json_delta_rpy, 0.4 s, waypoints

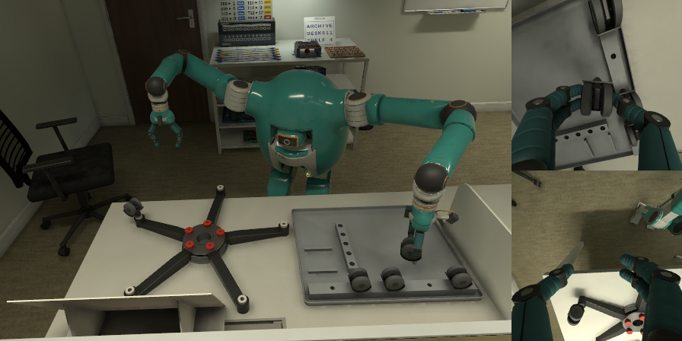R 284 -472 192, 1 0 -100, -35 94 0, 67, tips 0 -43 145, 12 41 147, -12 42 147. L 508 455 137, -2 6 -100, 100 -2 -2, 36, tips 0 27 145, 12 -26 147, -12 -26 146. Base. Camera 1292 286 872, -77 -29 -56, -34 94 -3

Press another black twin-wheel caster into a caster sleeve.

{"right": {"position": {"x": -0.3, "y": 0.1, "z": 0.1}, "grip": 0.54, "thumb": {"thumb_x": 0.0, "thumb_y": -0.4, "thumb_z": 0.0}, "index": {"index_x": 0.0, "index_y": 0.2, "index_z": 0.0}, "middle": {"middle_x": 0.0, "middle_y": 0.4, "middle_z": 0.0}}, "left": {"position": {"x": -37.3, "y": -58.0, "z": 2.7}, "rotation": {"roll": -1.5, "pitch": 0.5, "yaw": -25.9}, "grip": 0.17, "thumb": {"thumb_x": 0.0, "thumb_y": -37.3, "thumb_z": -19.8}, "index": {"index_x": 0.0, "index_y": 31.9, "index_z": -13.0}, "middle": {"middle_x": 0.0, "middle_y": 32.1, "middle_z": -13.0}}, "base": {"forward": 0.0, "left": 0.1, "turn_left": 0.0}}
